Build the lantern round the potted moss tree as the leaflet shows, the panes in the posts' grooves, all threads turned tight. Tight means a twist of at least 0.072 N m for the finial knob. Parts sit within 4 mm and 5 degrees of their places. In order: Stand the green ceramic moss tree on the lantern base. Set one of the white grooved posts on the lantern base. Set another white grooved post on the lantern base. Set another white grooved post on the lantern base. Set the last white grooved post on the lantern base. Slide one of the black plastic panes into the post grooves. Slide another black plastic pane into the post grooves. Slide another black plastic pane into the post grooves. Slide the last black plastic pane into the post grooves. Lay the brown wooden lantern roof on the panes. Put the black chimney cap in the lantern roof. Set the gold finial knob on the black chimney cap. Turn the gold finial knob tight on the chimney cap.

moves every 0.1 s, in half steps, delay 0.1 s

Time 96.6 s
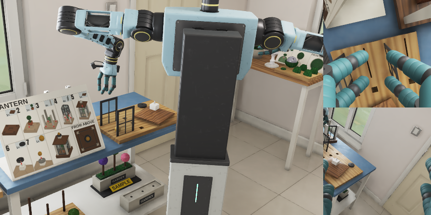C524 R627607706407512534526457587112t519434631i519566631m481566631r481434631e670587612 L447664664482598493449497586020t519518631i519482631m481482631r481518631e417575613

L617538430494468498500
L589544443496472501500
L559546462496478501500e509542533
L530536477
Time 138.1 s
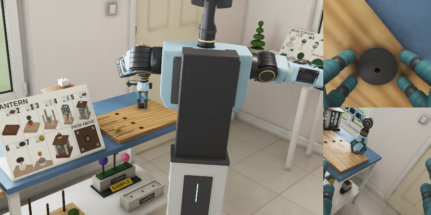C524 R627639706407512534526457587112t519434631i519566631m481566631r481434631e670619612 L485710739500600500499500600051t519534631i519466631m481466631r481534631e468634667

Lt500495500i500505500m500505500r500495500
hold
Lr500495500
Lt500496500i500505500m500505500r500495500
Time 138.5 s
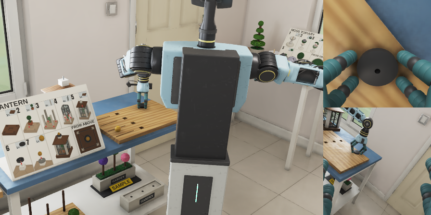C524 R627639706407512534526457587112t519434631i519566631m481566631r481434631e670619612 L485710739500600500499500600043t519529631i519470631m481469631r481532631e468634667

Lt500496500i500505500m500505500r500495500
Lt500496500i500505500
Lt500496500i500505500m500505500r500495500
Lt500496500i500505500m500505500
Lt500501500i500505500m500505500r500495500
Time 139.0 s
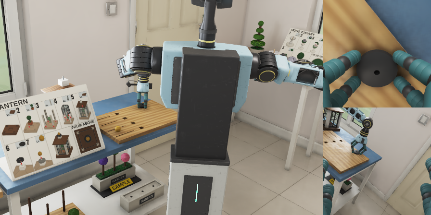C524 R627639706407512534526457587112t519434631i519566631m481566631r481434631e670619612 L485710739500600500499500600035t519525631i519474631m481472631r481529631e468634667

Lt499500500i500501500m500501500r500499500
Lt500495499i500509498m500509498r500493499
Lt500489497i500515495m500516496r500485496
L496500499t500486496i500520493m500521494r500480494
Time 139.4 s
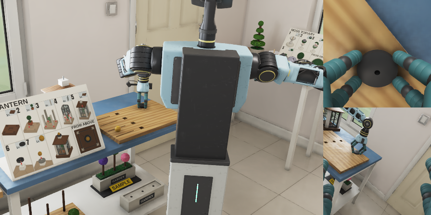C524 R627639706407512534526457587112t519434631i519566631m481566631r481434631e670619612 L485710739500600500499500600033t519525631i519475631m481473631r481528631e468634667

L493480495m500519494
L484454490
L466426477
L442410462501498498500
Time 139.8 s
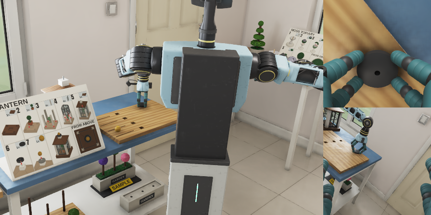C524 R627640706407512534526457587112t519434631i519566631m481566631r481434631e670619612 L484706738499600500499500600030t519523630i519477631m481474631r481526630e462632666

L423404448
L411406442498496499500
L404410437498496499500
L400412436498496499500
